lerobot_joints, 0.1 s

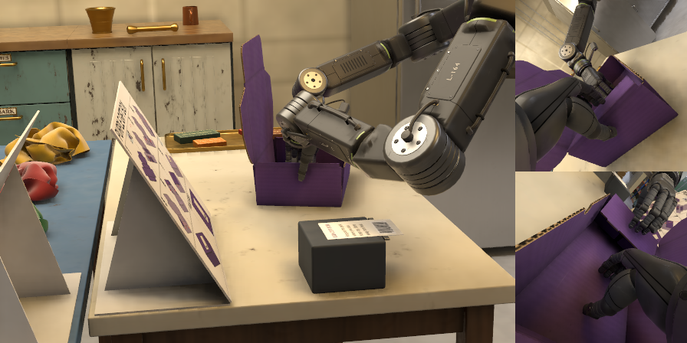R joints 61 27 -85 72 104 -56 -69, 499 -41 14, 0 0 -100, -19 98 0, 57, tips 12 3 104, 18 73 105, 3 73 104, -10 75 102, -24 76 91. L joints 16 41 -32 108 80 -49 -55, 458 101 76, 25 -30 -92, -21 91 -36, 45, tips 12 -12 106, 18 -67 106, 4 -73 105, -10 -75 102, -23 -77 91. Torso joints 688. Base. Camera -104 1609 497, 39 -89 -26, -92 -39 -3
{"right_j1.pos": 60.9, "right_j2.pos": 26.6, "right_j3.pos": -85.4, "right_j4.pos": 72.0, "right_j5.pos": 103.5, "right_j6.pos": -55.6, "right_j7.pos": -69.5, "right_grip.pos": 70, "right_thumb_x.pos": 12.3, "right_thumb_y.pos": 3.5, "right_thumb_z.pos": 104.2, "right_index_x.pos": 17.8, "right_index_y.pos": 72.9, "right_index_z.pos": 104.7, "right_middle_x.pos": 3.3, "right_middle_y.pos": 72.5, "right_middle_z.pos": 104.4, "right_ring_x.pos": -10.4, "right_ring_y.pos": 74.7, "right_ring_z.pos": 101.7, "right_little_x.pos": -23.6, "right_little_y.pos": 75.9, "right_little_z.pos": 91.5, "left_j1.pos": 15.7, "left_j2.pos": 41.2, "left_j3.pos": -32.3, "left_j4.pos": 108.0, "left_j5.pos": 79.7, "left_j6.pos": -48.6, "left_j7.pos": -54.7, "left_grip.pos": 56, "left_thumb_x.pos": 12.0, "left_thumb_y.pos": -12.2, "left_thumb_z.pos": 105.6, "left_index_x.pos": 17.6, "left_index_y.pos": -67.1, "left_index_z.pos": 106.2, "left_middle_x.pos": 3.6, "left_middle_y.pos": -72.9, "left_middle_z.pos": 105.0, "left_ring_x.pos": -10.2, "left_ring_y.pos": -75.0, "left_ring_z.pos": 101.9, "left_little_x.pos": -23.3, "left_little_y.pos": -76.6, "left_little_z.pos": 91.1, "t1.pos": 688.3, "forward.pos": 0.0, "left.pos": 0.0, "turn_left.pos": 0.0}

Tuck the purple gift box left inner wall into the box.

{"right_j1.pos": 60.5, "right_j2.pos": 26.1, "right_j3.pos": -85.6, "right_j4.pos": 70.9, "right_j5.pos": 103.5, "right_j6.pos": -55.6, "right_j7.pos": -70.0, "right_grip.pos": 69, "right_thumb_x.pos": 12.5, "right_thumb_y.pos": 6.0, "right_thumb_z.pos": 104.6, "right_index_x.pos": 17.8, "right_index_y.pos": 73.7, "right_index_z.pos": 104.8, "right_middle_x.pos": 3.3, "right_middle_y.pos": 74.0, "right_middle_z.pos": 105.5, "right_ring_x.pos": -10.4, "right_ring_y.pos": 74.9, "right_ring_z.pos": 101.7, "right_little_x.pos": -23.6, "right_little_y.pos": 75.9, "right_little_z.pos": 91.7, "left_j1.pos": 18.2, "left_j2.pos": 40.5, "left_j3.pos": -35.3, "left_j4.pos": 108.9, "left_j5.pos": 71.3, "left_j6.pos": -51.3, "left_j7.pos": -48.0, "left_grip.pos": 37, "left_thumb_x.pos": 13.0, "left_thumb_y.pos": -18.2, "left_thumb_z.pos": 104.6, "left_index_x.pos": 17.6, "left_index_y.pos": -66.2, "left_index_z.pos": 105.5, "left_middle_x.pos": 3.6, "left_middle_y.pos": -72.0, "left_middle_z.pos": 105.3, "left_ring_x.pos": -10.3, "left_ring_y.pos": -72.2, "left_ring_z.pos": 101.9, "left_little_x.pos": -23.3, "left_little_y.pos": -74.6, "left_little_z.pos": 91.1, "t1.pos": 687.6, "forward.pos": -0.1, "left.pos": -0.1, "turn_left.pos": 0.0}
